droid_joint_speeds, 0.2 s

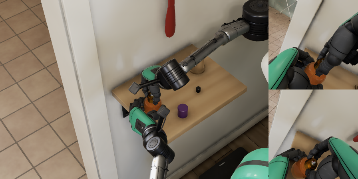R joints 92 21 -87 103 47 -107 107, 502 -37 83, 5 -1 -100, 85 -52 5, 22, tips 14 24 124, 25 60 126, 6 61 125, -10 42 56, -22 41 51. L joints 49 47 -70 115 -2 -28 135, 504 -39 40, 19 -89 -40, -98 -20 -3, 44, tips 15 -13 124, 21 -71 125, 4 -73 125, -12 -73 122, -27 -85 109. Torso joints 229. Camera -20 659 1083, 43 -51 -74, -80 -59 -6

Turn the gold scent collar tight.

[0.01, 0.10, 0.01, 0.09, -0.01, 0.17, -0.21, 0.77, -0.009, -0.061, 0.010, 0.002, 0.039, 0.010, 0.001, 0.035, 0.010, -0.002, -0.007, -0.002, 0.000, 0.000, 0.000, 0.00, 0.00, 0.00, 0.00, 0.00, 0.00, 0.00, 0.70, 0.000, 0.000, 0.000, 0.000, 0.000, 0.000, 0.000, 0.000, 0.000, 0.000, 0.000, 0.000, 0.000, 0.000, 0.000, 0.000]
